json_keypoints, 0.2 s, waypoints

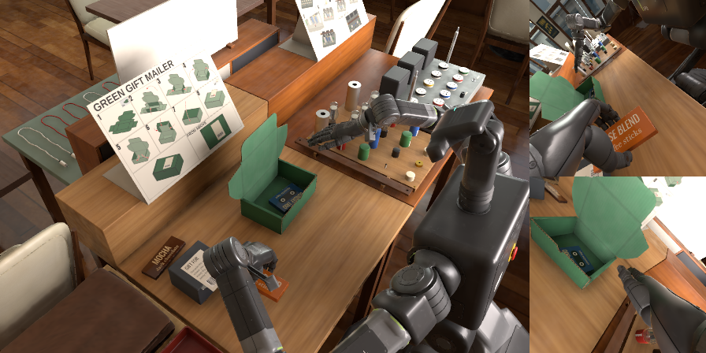R 478 -200 892, 0 0 -100, 96 28 0, 29, tips 56 104 74, 26 143 96, 4 153 102, -17 145 98, -40 122 85. L 396 321 904, 0 0 -100, -5 100 0, 51, tips 16 -12 124, 21 -78 125, 4 -78 125, -13 -78 122, -28 -74 109. Base. Camera 24 801 1858, 43 -57 -70, -80 -61 0
{"right": {"points": [477.7, -199.7, 1011.7, 454.0, -206.9, 891.7, 501.5, -193.2, 891.7], "thumb": [55.6, 103.9, 74.0], "index": [26.4, 143.5, 96.4], "middle": [4.2, 153.0, 102.2], "ring": [-17.4, 144.6, 97.7], "little": [-40.2, 122.4, 85.1]}, "left": {"points": [395.8, 320.6, 1024.4, 393.9, 355.9, 904.4, 397.7, 285.2, 904.4], "thumb": [15.6, -12.2, 124.3], "index": [20.9, -78.0, 125.4], "middle": [3.7, -78.0, 125.1], "ring": [-12.7, -77.7, 121.6], "little": [-27.7, -74.0, 109.1]}, "base": [0.0, 0.0, 0.000]}

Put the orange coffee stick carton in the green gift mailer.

{"right": {"points": [477.0, -200.2, 1011.0, 453.1, -207.4, 891.0, 500.6, -193.3, 891.0], "thumb": [55.6, 103.8, 74.1], "index": [26.5, 143.8, 96.1], "middle": [4.2, 153.3, 101.6], "little": [-40.4, 123.3, 84.3]}, "left": {"points": [424.3, 266.8, 1034.4, 415.2, 293.4, 914.4, 433.1, 240.0, 914.4], "thumb": [14.7, -27.3, 123.2], "index": [20.8, -68.9, 124.4], "middle": [3.8, -73.2, 124.2], "ring": [-12.7, -74.9, 121.6], "little": [-27.6, -73.8, 109.0]}, "base": [0.4, 0.0, 0.000]}
